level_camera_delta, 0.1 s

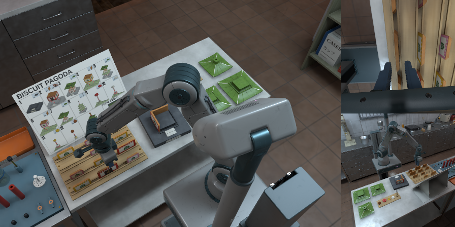R -248 1107 556, 0 100 0, -56 0 83, 24. Base. Camera 1195, -1 82 58, 100 1 0

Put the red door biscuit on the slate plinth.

R495504495499503500500
